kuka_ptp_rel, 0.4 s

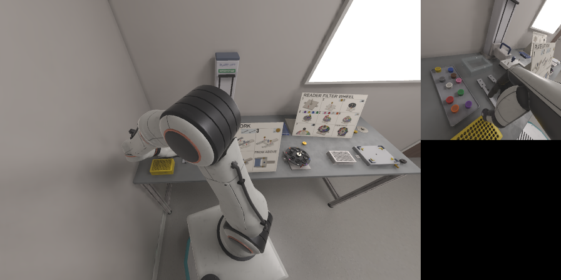R joints -41 18 119 -70 67 134, 544 202 104, 29 9 -95, 32 -95 1, 20, tips 21 38 176, 23 96 178, 8 61 105, -14 57 94, -30 56 85. Torso joints 503. Base. Camera 15 134 766, 62 -20 -76, -31 -95 0

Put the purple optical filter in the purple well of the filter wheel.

PTP_REL {A1 1.92, A2 8.92, A3 -8.65, A4 -1.44, A5 -1.59, A6 2.29}
GRIP(19.6)
